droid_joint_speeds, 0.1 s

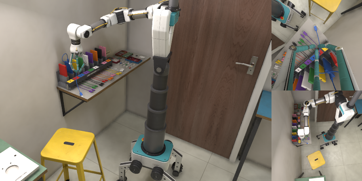R joints 77 11 -93 87 75 -85 73, 582 73 989, 4 -2 -100, 100 8 4, 12, tips 0 -13 199, 11 6 199, -11 6 199. Torso joints 521. Base. Camera -278 1326 1737, 27 -81 -52, -94 -34 4

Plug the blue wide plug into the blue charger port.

[-0.32, -0.18, -0.06, -0.28, -0.15, 0.18, 0.38, 0.93, 0.000, 0.000, 0.000, 0.000, 0.000, 0.000, 0.000, 0.000, 0.000, 0.000, 0.000, 0.000, 0.00]
